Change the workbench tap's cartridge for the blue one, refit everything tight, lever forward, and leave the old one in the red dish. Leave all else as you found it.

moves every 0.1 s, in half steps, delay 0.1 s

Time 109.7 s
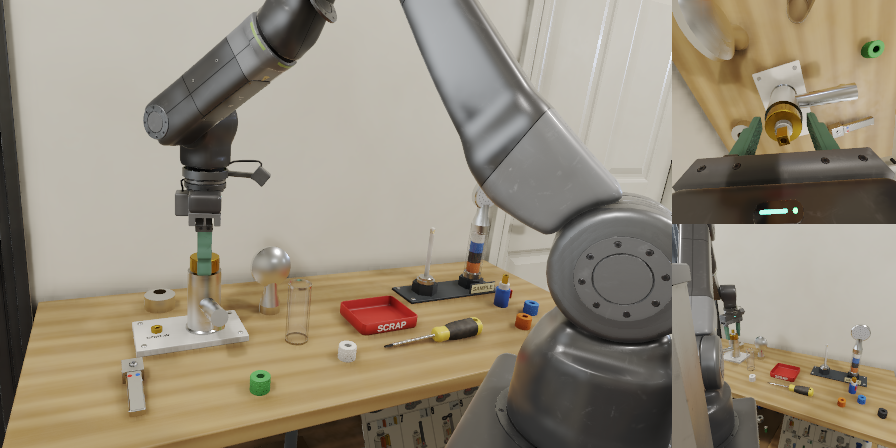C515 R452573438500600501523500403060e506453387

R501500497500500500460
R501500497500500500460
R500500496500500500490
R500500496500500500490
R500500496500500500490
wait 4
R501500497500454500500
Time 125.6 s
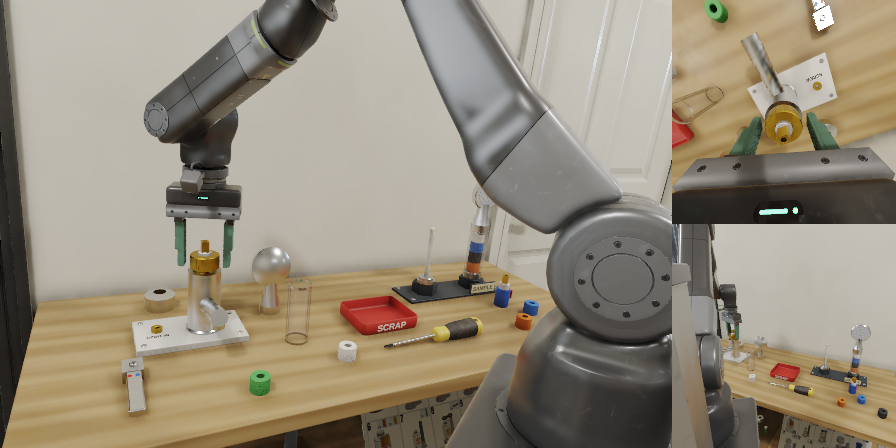C515 R452573438500600500400500500060e506453387

R501502497500618500500
R501502497500618500500
R502500495500618500500
R500500496500618500500
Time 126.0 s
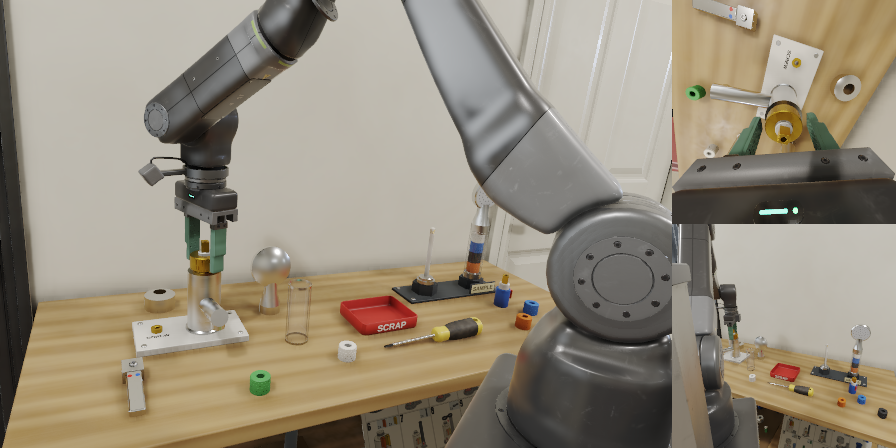C515 R452573438500600501436499577060e506453387

R501500497500618500500
R501502497500620500500
R503502496501620502500
R501500497501618502500
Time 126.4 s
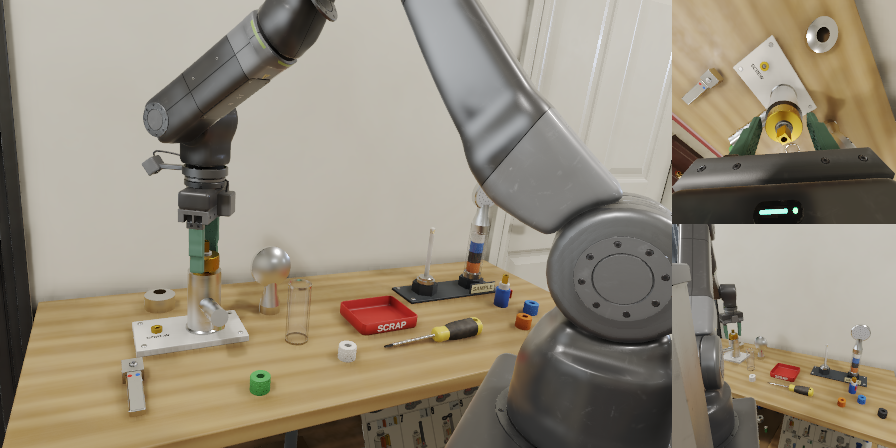C515 R452573438500600500518499598060e506453387

R501500497500618500500
R500502496498618501500
R500502496501618502500
R503500496501618502500
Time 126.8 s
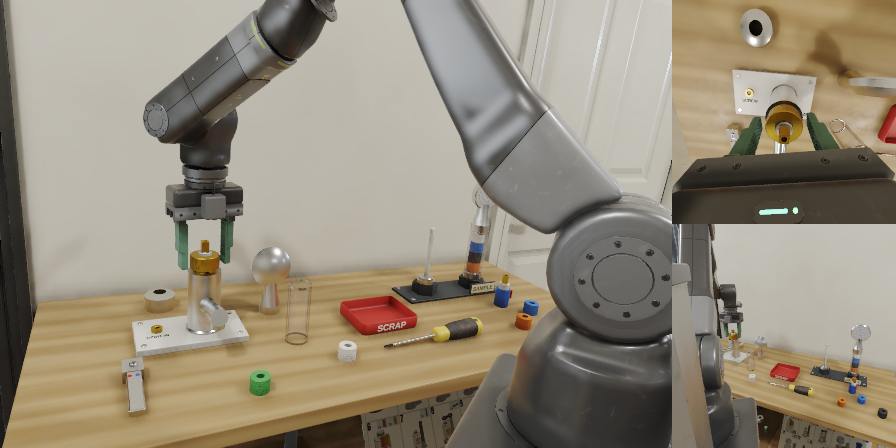C515 R452573438500600500587500548060e506453387

R503500496500618500500
R501500497498618501500
R501500497500618500500
R501500497501620502500
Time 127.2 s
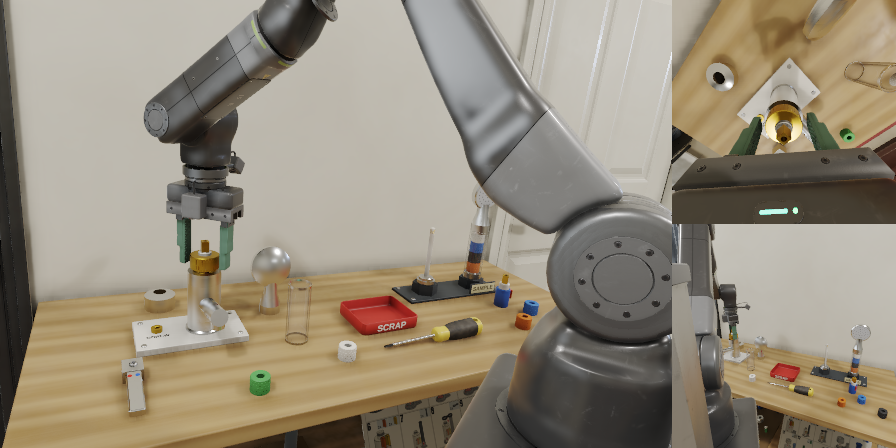C515 R452573438500600500593500464060e506453387

R500500496501618502500
R500502496500608500460
R501502497500568500460
R501502497500524500460
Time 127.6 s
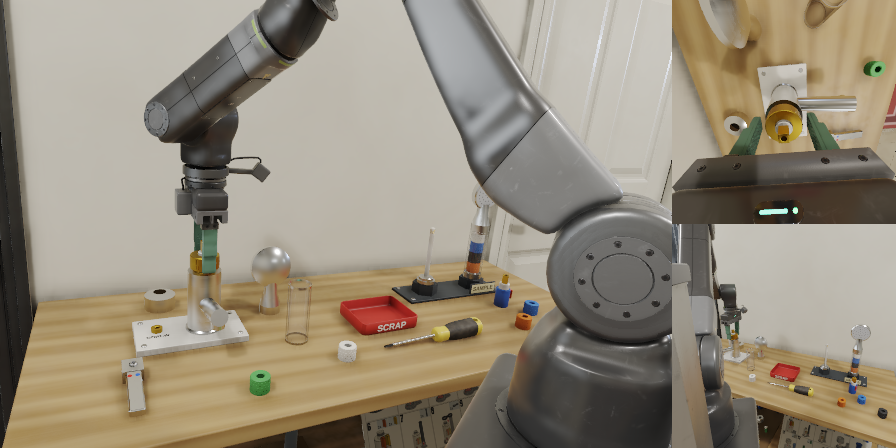C515 R452573438500600500534500406060e506453387

hold
R501500497500500500460
R501500497500500500490
R501500497500500500490
R501500497500500500490
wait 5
R501500497500452500500
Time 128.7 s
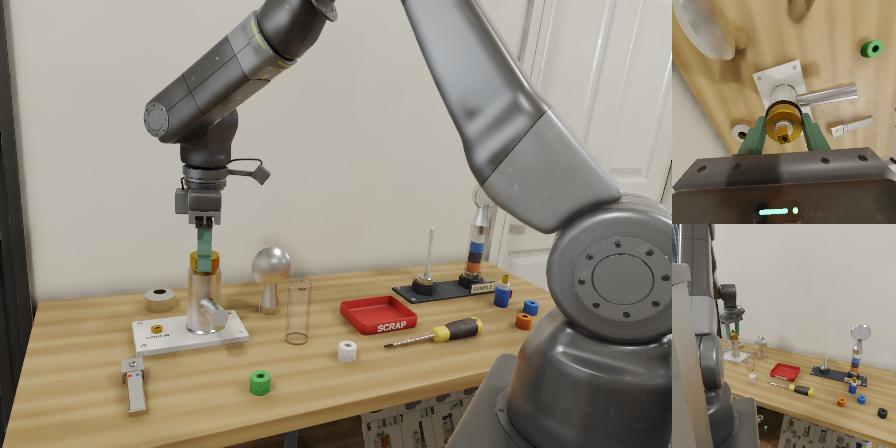C515 R452573438500600500523500403046e506453387

R501500497502404499500
R501498497502384499500
R501498497500382500500
R501498497500382500500
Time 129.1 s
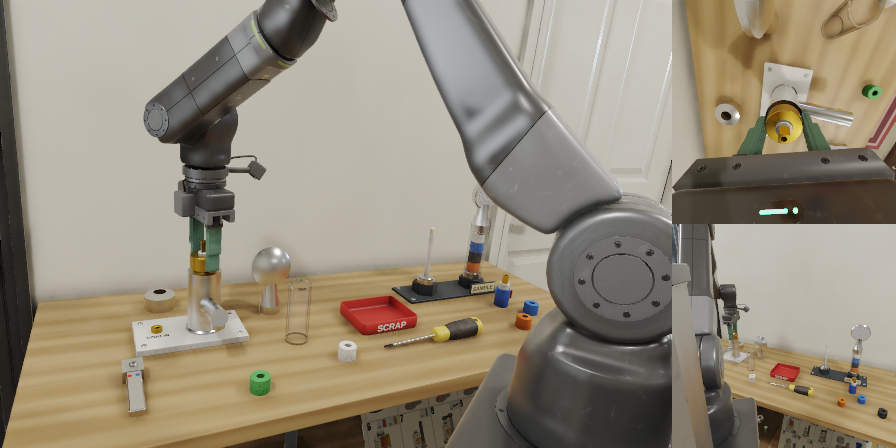C515 R452573438500600500572500430046e506453387

R501498497502382499500
R501498497502382499500
R501498497502382499500
R501498497502382499500
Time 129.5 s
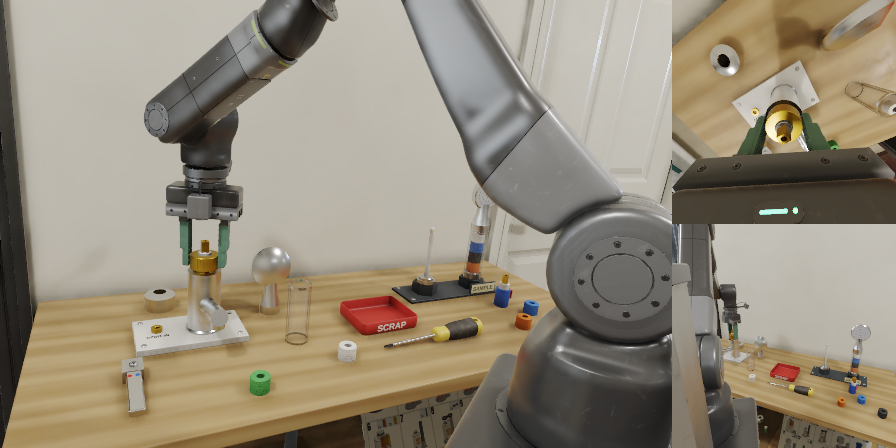C515 R452573438500600500599500510046e507453387

R501498497502380499500
R501498497502380499500
R501498497502382499500
R501498497502382499500
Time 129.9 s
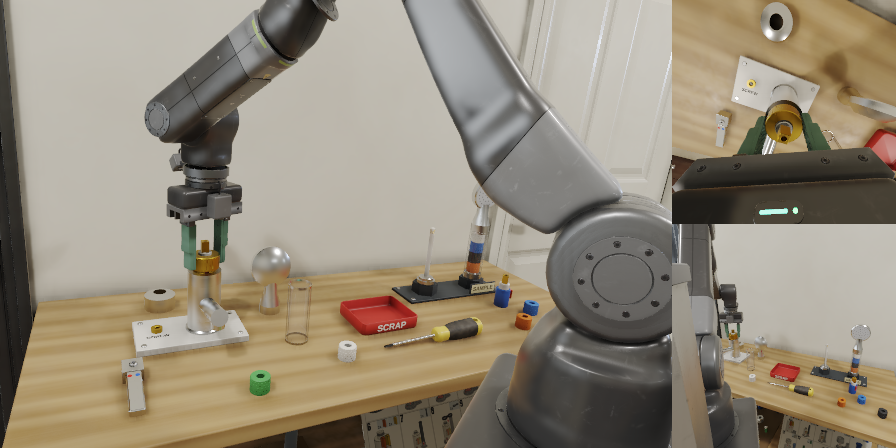C515 R452573438500600500555500583046e507453387

R501496497502382499500
R501496497502382499500
R500496496502382499500
R500496496503380501500
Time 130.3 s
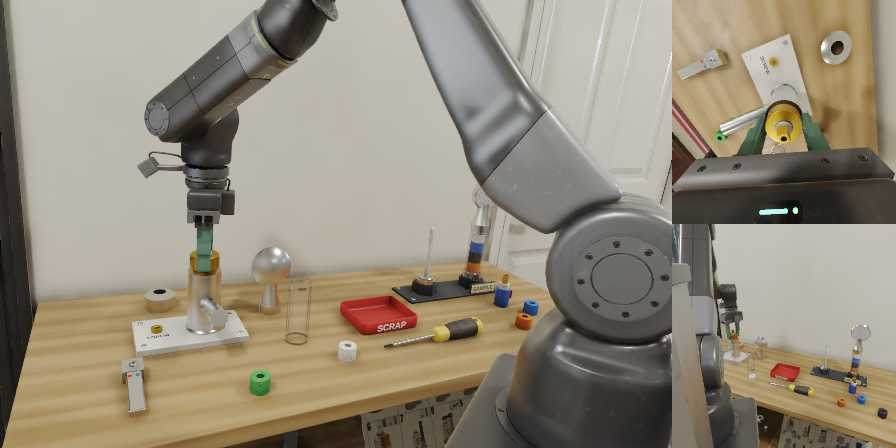C515 R452573438500600500471500596046e507453387

R500496496503380501500
R500496496503382501500
R500496496502382499500
R500496496500382500500
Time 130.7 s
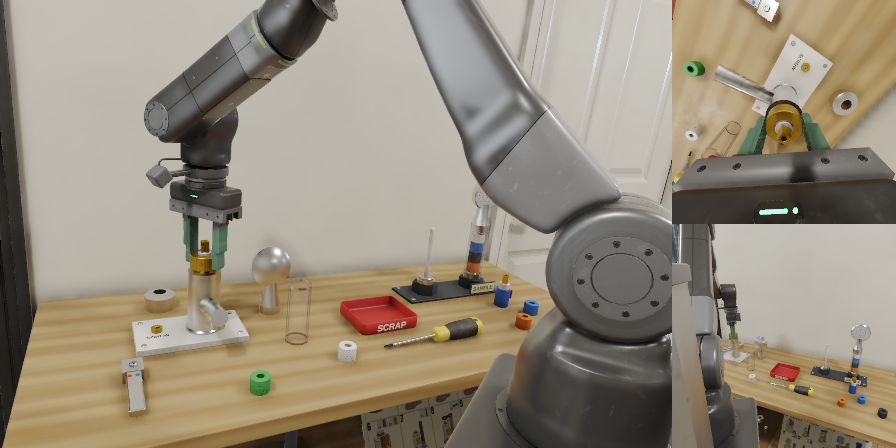C515 R452573438500600500408500539046e507453387

R500496496500392500500
R501496497500432500500
hold
R503502496500496500500
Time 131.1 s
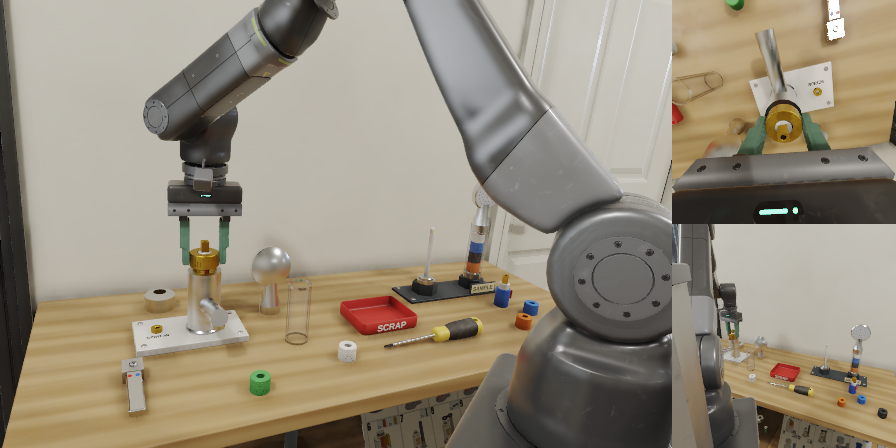C515 R452572438500600500405500468046e507452387

hold
hold
R501486497
R501468497
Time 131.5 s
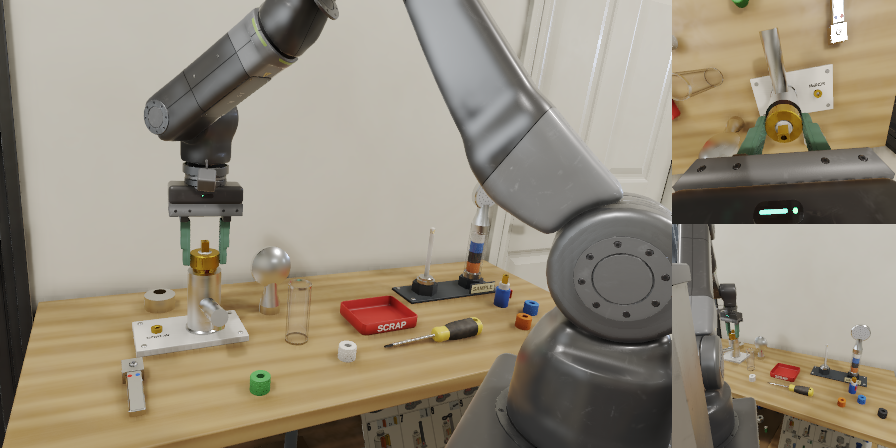C515 R452572438500600500406500466046e507452387

R500438496
R502416495500502500500
R500410496500506500500
R494424497500514500500
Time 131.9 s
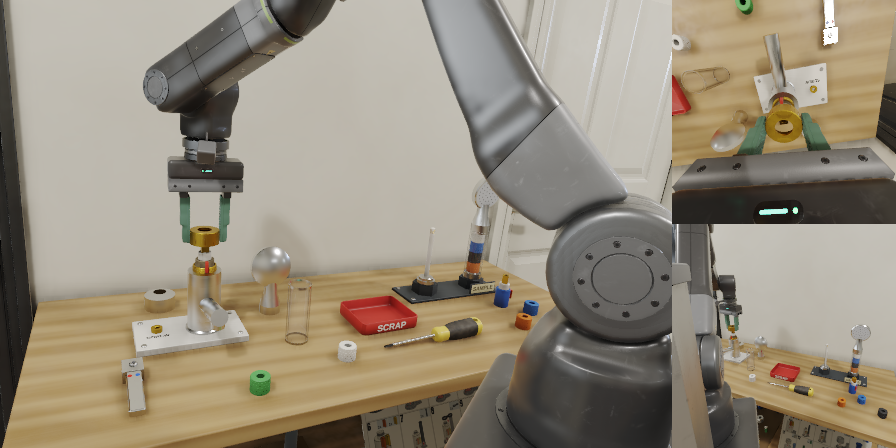C515 R452560438500600500406500466046e512447384

R483462498500534500500
R473502501500554500500
R462536502500574500500
R456554503500590500500
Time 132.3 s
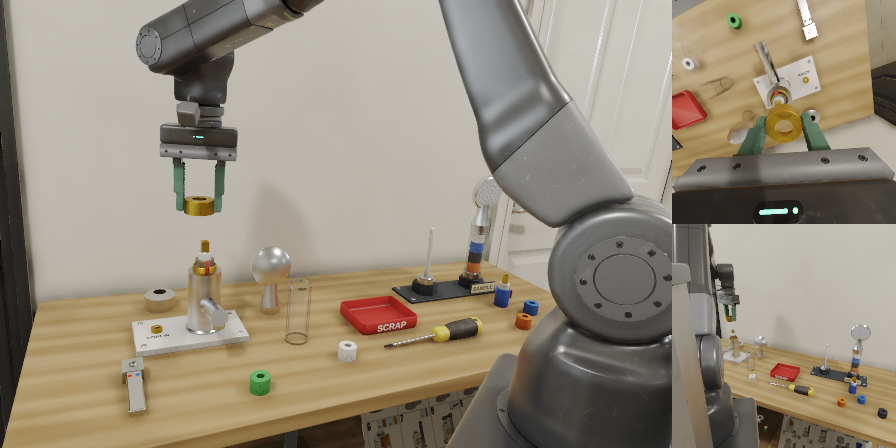C515 R449551438500600500400500490046e513446382

R454562502500598500500
R454562502501602502500
R452562503501602502500
R452562503500602500500
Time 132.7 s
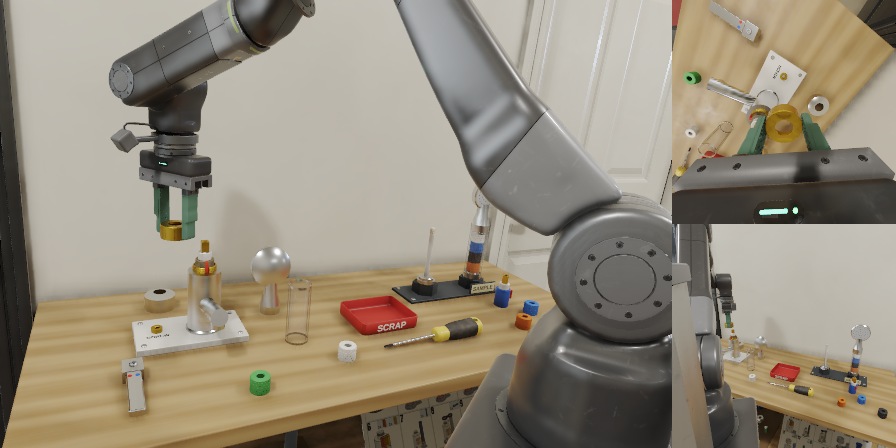C515 R439563439500600500418500557046e503455386

R452562503500602500500
R452562503501602502500
R454560502501600502500
R454560502501600502500
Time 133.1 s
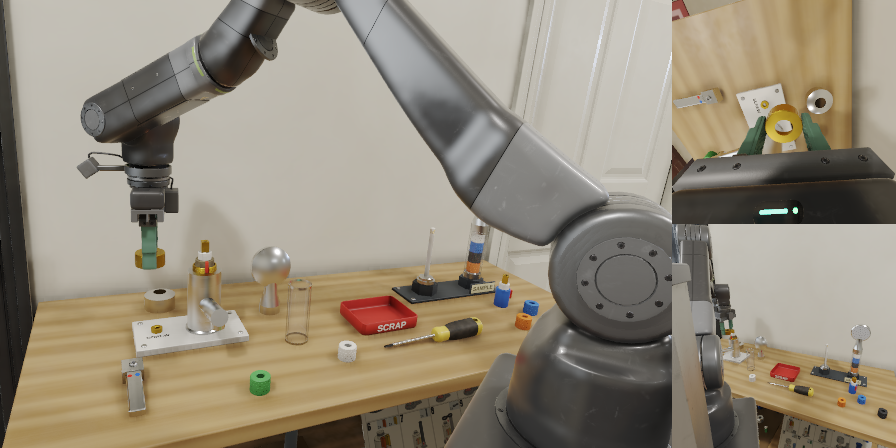C515 R428576441500600500480500598046e492467389

R454562502500602500500
R454562502500602500500
R454560502501596502500
R458554502501588502500
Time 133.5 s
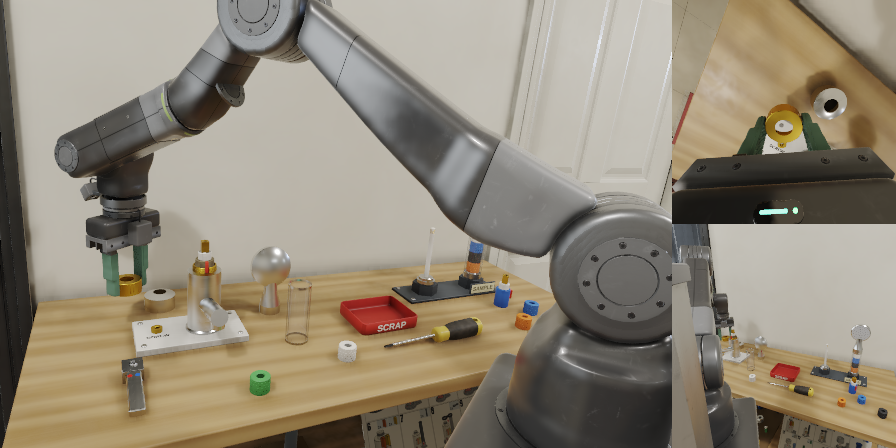C515 R417590442501600500552499585046e483482391

R469546501501572502500
R479536500501552502500
R488526499501528502500
R496518497500512500500
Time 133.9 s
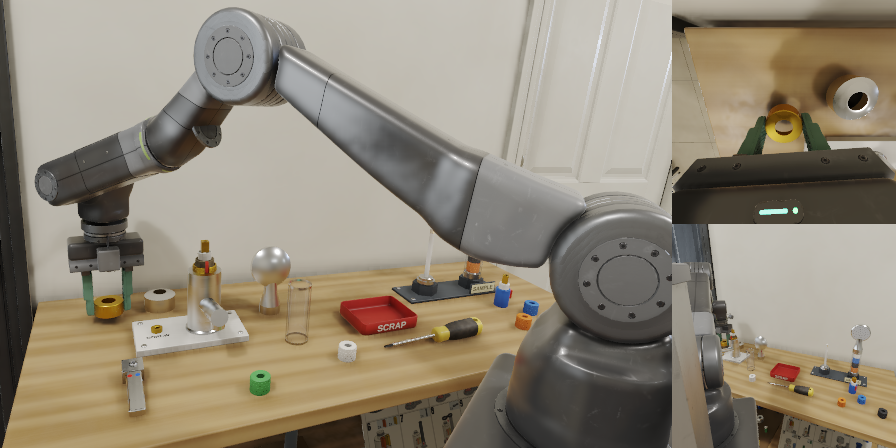C515 R410600443500600501588500547046e477494392

R501512497
R503508496
hold
hold
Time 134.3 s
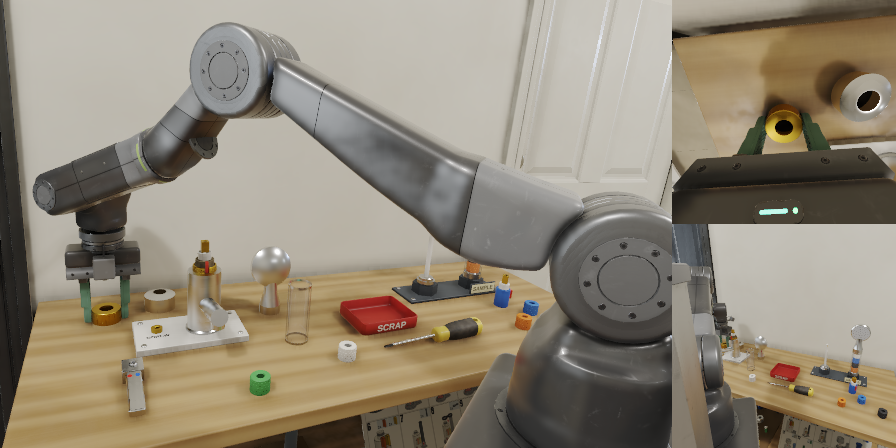C515 R409603443500600500591500542046e477497393

R503500496501500502514
hold
hold
hold
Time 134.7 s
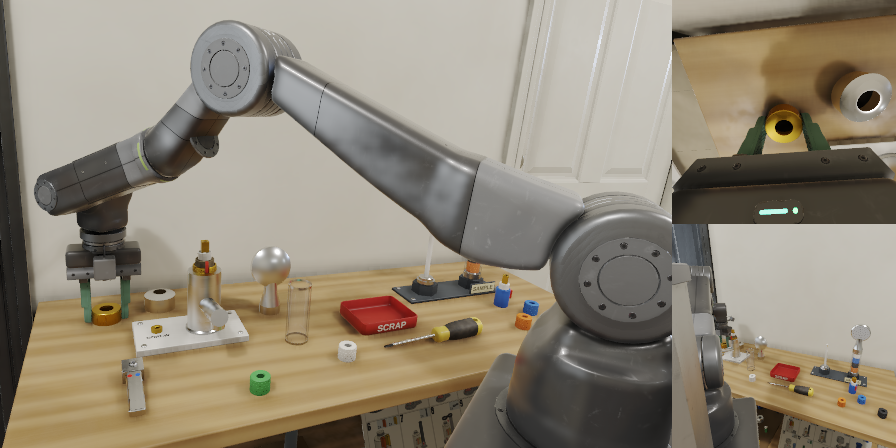C515 R409603443499600501591500542046e477496393

hold
hold
hold
hold
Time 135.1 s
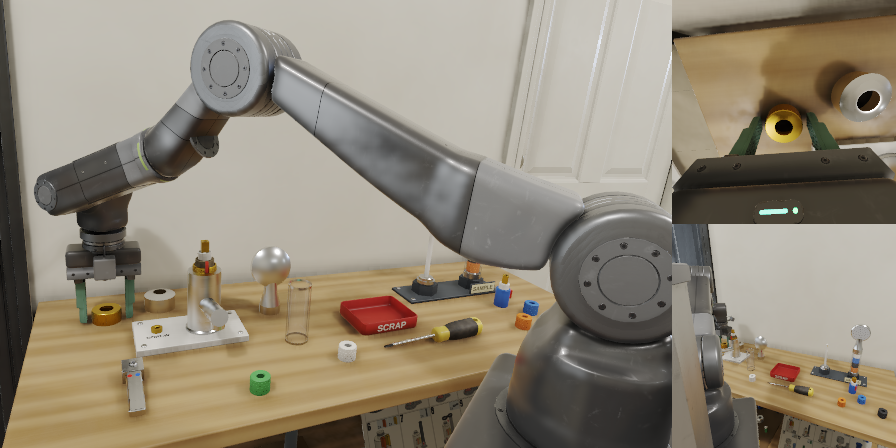C515 R409603443499600501591500542060e477496393

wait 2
R503488496
R503470496
R502442495
R502418495
R503402496
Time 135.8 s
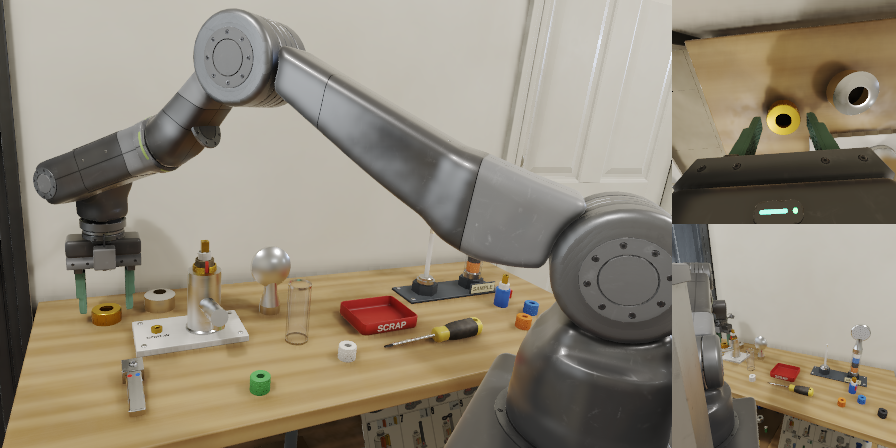C515 R409596443499600501591500542060e478492392

R503396496
R500394496
R502398495499500498470
R512410493
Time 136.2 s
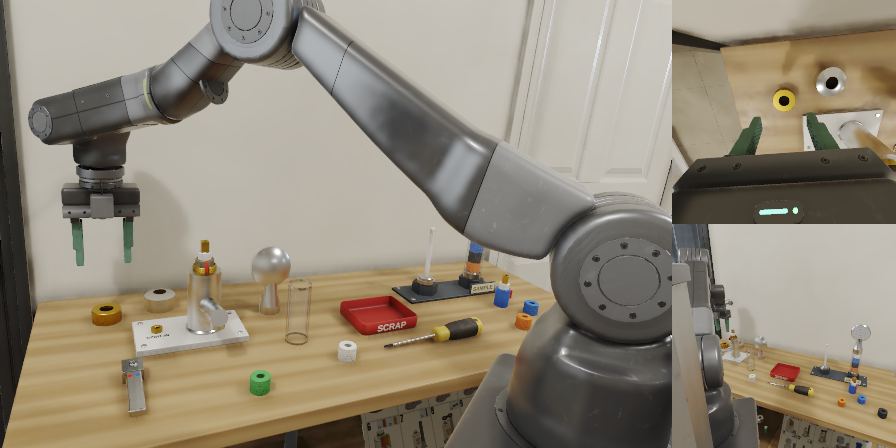C515 R409574443499600501591500542060e483481390

R524426494
R545454492
R565482490
R586500486
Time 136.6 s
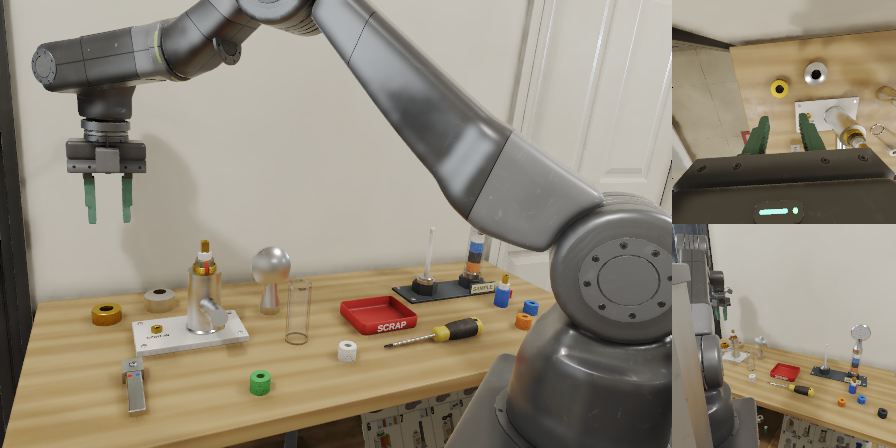C515 R414558442500600500591500542030e489471388

R598506484
R604508483
R603510486
R593508487
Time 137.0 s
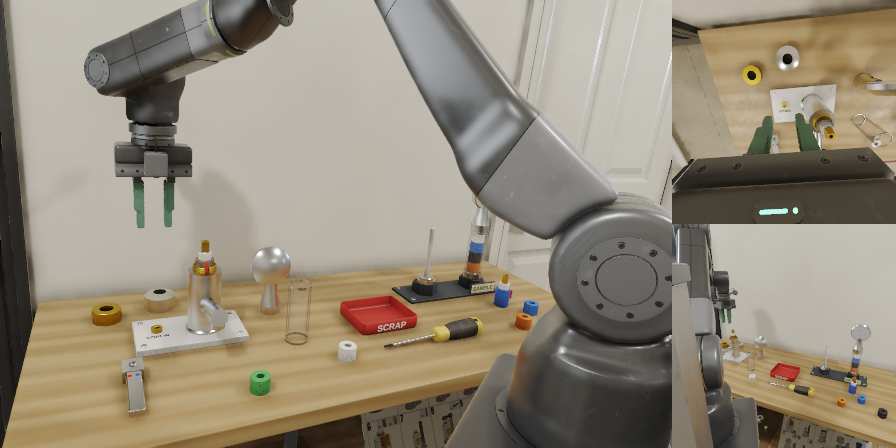C515 R434559440500600500591500542030e502456386

R575506487
R553504490
R532504492
R515502494
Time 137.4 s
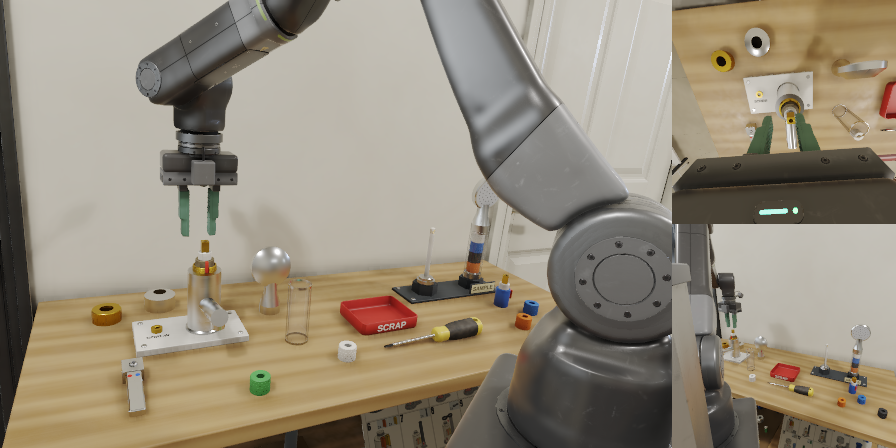C515 R451560438500600500591500542030e511448384

hold
hold
hold
R501508497
R501514497
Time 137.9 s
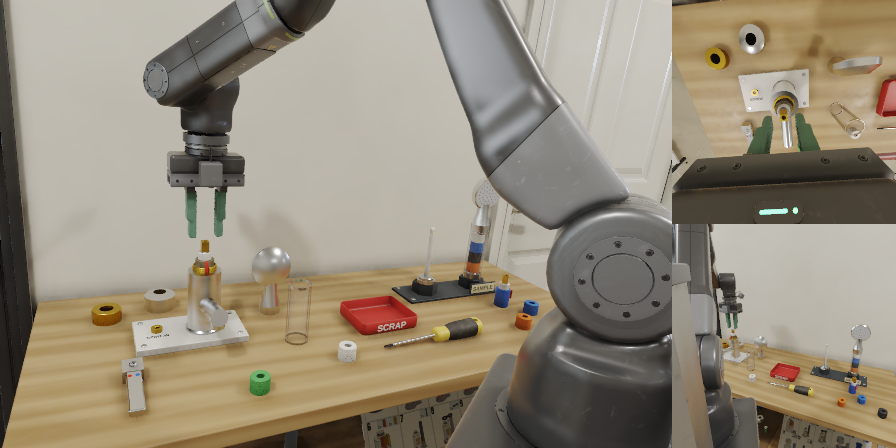C515 R452560438500600500591500542030e512448384

R501522497
R500526496
R500524496
R501518497
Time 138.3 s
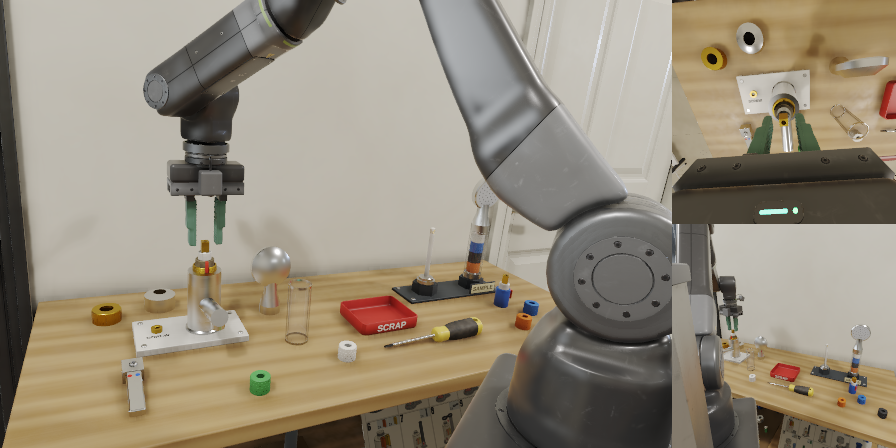C515 R452564438500600500591500542030e510449385

hold
hold
R500500496501500502470
hold
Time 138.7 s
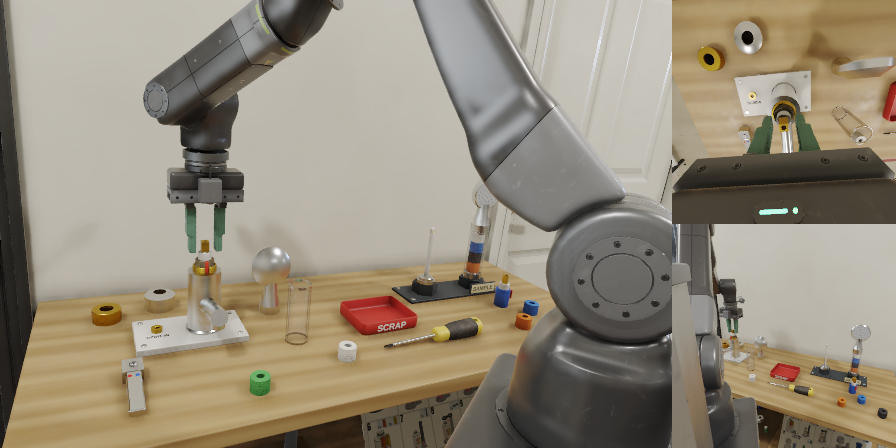C515 R452567438500600500591500542030e509450386

hold
hold
hold
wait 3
R501488497
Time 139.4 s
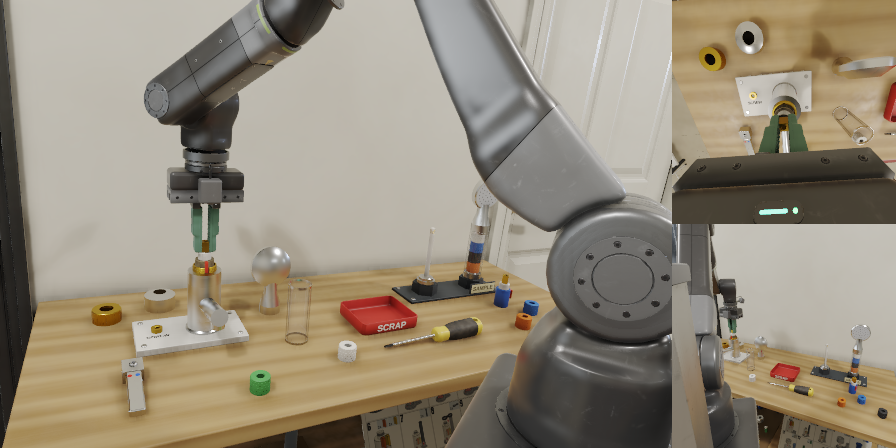C515 R452567438499600500591500542011e509450385

R501468497
R503440496
R503418496
R507410496
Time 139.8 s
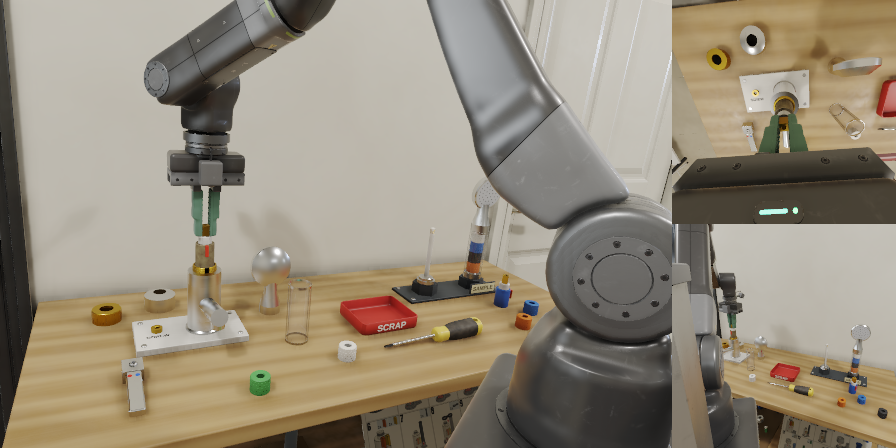C515 R452557438499600500591501542011e512447384

R513422500
R530454505
R549490510
R568520518
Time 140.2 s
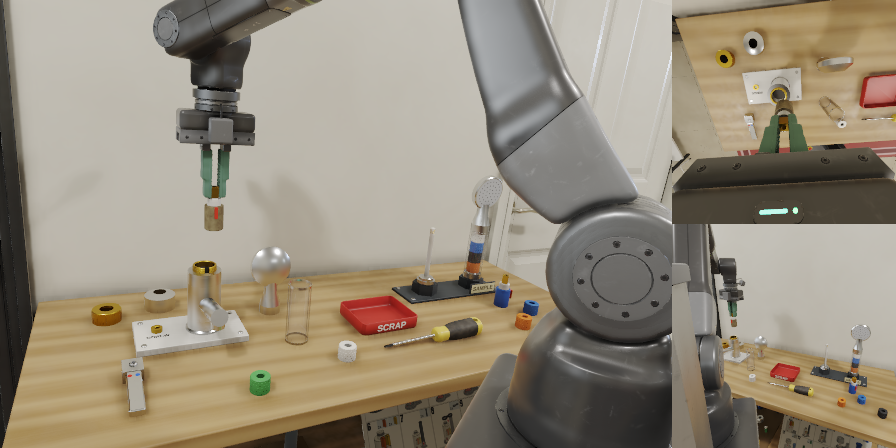C515 R457544439499600500591501542011e520442381

R584538521
R592546524
R595546525
R593546525
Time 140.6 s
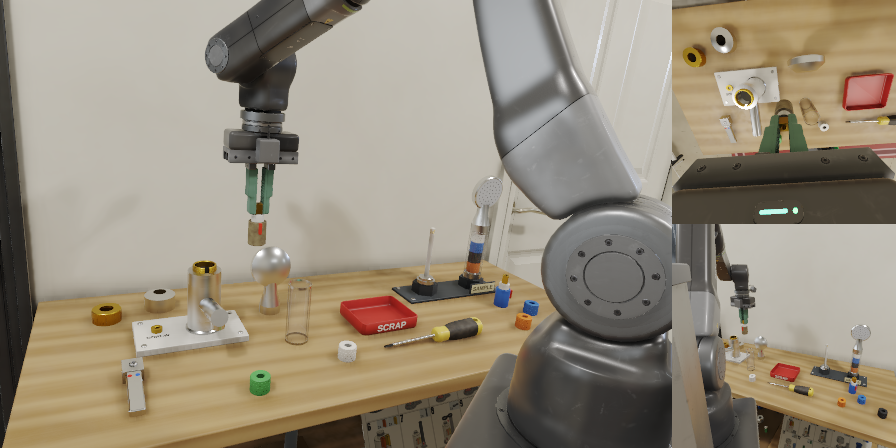C515 R475552445499600500591501542011e526439383

R593546525
R593546525
R594546523
R594546523
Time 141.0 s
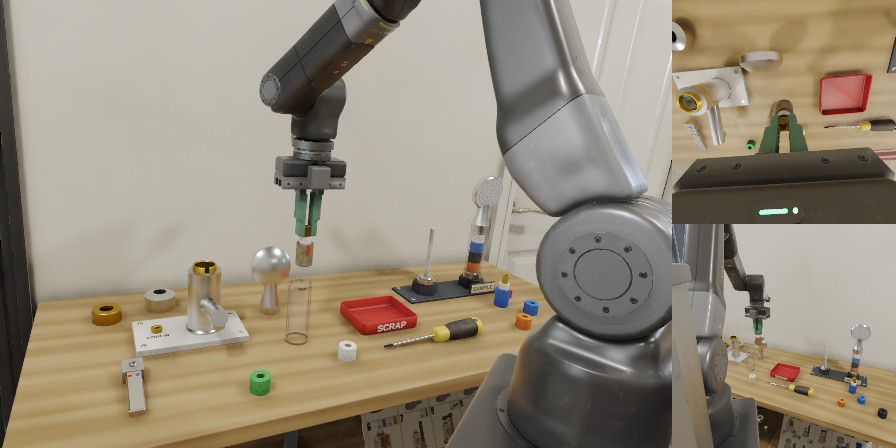C515 R495562451499600500591501542011e532439389

R593546525
R593546525
R592544524501500497500
R581538520
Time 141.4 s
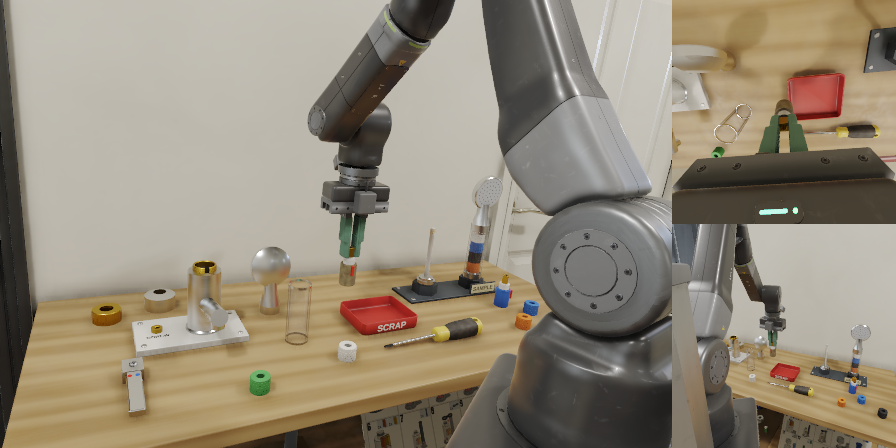C515 R515572457499600500591501542011e536440397

R568534516
R547524511
R530514505
R513506500
